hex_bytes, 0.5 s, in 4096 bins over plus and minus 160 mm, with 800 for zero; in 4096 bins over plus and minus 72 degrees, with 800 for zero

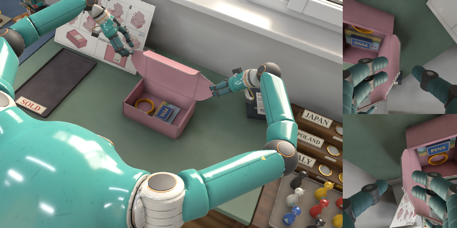R 276 899 885, -45 76 46, -72 -1 -69, 32, tips 0 -25 145, 12 24 146, -12 23 146. L -56 899 1049, 63 77 -7, 11 0 99, 32, tips 0 25 145, 12 -24 146, -12 -24 146. Base. Camera 1861, 9 77 63, 99 -11 0

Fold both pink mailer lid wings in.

7F98839C6800800800DD180086680080079D8018007AC8017FA76D9C5800800800DA88007A48028008587FF800869801800800800
